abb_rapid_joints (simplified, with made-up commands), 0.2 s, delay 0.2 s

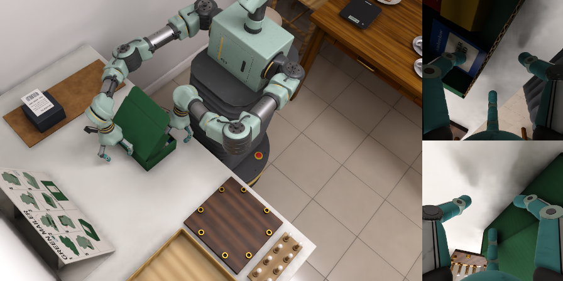R joints 81 15 -72 53 122 -112 -106, 630 -100 47, -6 21 -98, -100 2 6, 76, tips 0 -46 147, 40 23 146, -39 23 147. L joints 97 12 -106 117 -130 92 -41, 420 -6 36, 22 -1 -98, -50 -86 -11, 92, tips 0 54 147, 47 -27 147, -47 -27 147. Torso joints 263. Base. Camera 1044 561 1489, -43 -26 -86, -68 73 11
T_ROB_R: MoveAbsJ [80.5,15.3,-71.9,53.0,121.7,-112.4,-105.8], v10, fine, tool0;
T_ROB_R: g_MoveTo 75.5;
T_ROB_R: Set_thumb [0.0,-46.1,146.6];
T_ROB_R: Set_index [39.5,22.6,146.5];
T_ROB_R: Set_middle [-39.5,22.9,146.5];
T_ROB_L: MoveAbsJ [97.4,11.6,-106.0,117.0,-130.2,91.9,-40.7], v10, fine, tool0;
T_ROB_L: g_MoveTo 91.9;
T_ROB_L: Set_thumb [0.0,53.6,146.7];
T_ROB_L: Set_index [47.1,-27.4,146.5];
T_ROB_L: Set_middle [-46.7,-26.6,146.7];
Set_torso [262.6];
Set_base [0.0,0.0,0.0];

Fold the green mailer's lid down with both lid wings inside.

T_ROB_R: MoveAbsJ [80.5,15.2,-71.9,52.8,121.7,-112.4,-106.0], v10, fine, tool0;
T_ROB_R: g_MoveTo 75.9;
T_ROB_R: Set_thumb [0.0,-46.5,146.6];
T_ROB_R: Set_index [39.8,22.9,146.5];
T_ROB_R: Set_middle [-38.9,22.5,146.5];
T_ROB_L: MoveAbsJ [97.0,10.8,-105.9,112.9,-128.7,90.9,-43.7], v100, fine, tool0;
T_ROB_L: g_MoveTo 91.8;
T_ROB_L: Set_thumb [0.0,53.1,146.6];
T_ROB_L: Set_index [46.3,-27.3,146.5];
T_ROB_L: Set_middle [-46.5,-26.3,146.6];
